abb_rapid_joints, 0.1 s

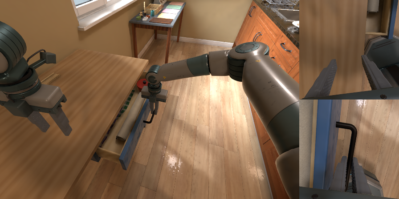R joints 90 19 -115 85 -88 66 89, 640 -85 752, -1 -1 -100, -39 -92 1, 12. L joints 119 53 -101 142 -72 89 73, 389 250 1019, 3 8 -100, -22 -97 -9, 60. Torso joints 654. Base. Head -6 46. Camera 135 -8 1380, 69 -7 -72, -10 -100 0
T_ROB_R: MoveAbsJ [89.6,18.7,-114.7,84.9,-87.7,66.0,88.5], vmax, fine, tool0;
T_ROB_R: g_MoveTo 11.8;
T_ROB_L: MoveAbsJ [118.6,52.8,-101.1,141.5,-72.2,88.9,73.2], vmax, fine, tool0;
T_ROB_L: g_MoveTo 59.7;
Set_torso [653.7];
Set_base [0.0,0.0,0.0];
Set_head [-5.7,45.7];

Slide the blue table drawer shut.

T_ROB_R: MoveAbsJ [89.0,16.2,-114.0,82.2,-87.7,65.8,88.9], vmax, fine, tool0;
T_ROB_R: g_MoveTo 1.9;
T_ROB_L: MoveAbsJ [118.6,52.9,-101.1,141.5,-72.3,88.9,73.0], vmax, fine, tool0;
